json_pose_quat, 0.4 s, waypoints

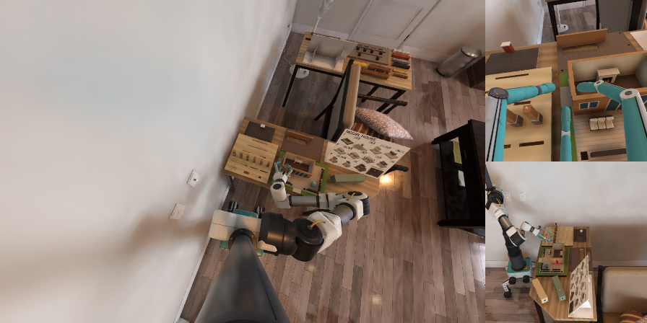R 464 -190 142, 80 -12 -59, -47 -73 -49, 42, tips 0 -27 199, 23 14 199, -24 13 200. Base. Camera 29 1 1212, 35 8 -93, 20 -98 -1
{"arm": {"position": [0.464, -0.190, 0.142], "rotation": [0.113, -0.822, 0.347, -0.437], "gripper": 0.042, "thumb": [0.000, -0.027, 0.199], "index": [0.023, 0.014, 0.199], "middle": [-0.024, 0.013, 0.200]}, "base": [0.000, 0.000, 0.000]}

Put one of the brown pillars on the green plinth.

{"arm": {"position": [0.458, -0.125, 0.130], "rotation": [0.004, -0.837, 0.132, -0.532], "thumb": [0.000, -0.028, 0.200], "index": [0.024, 0.014, 0.199]}}
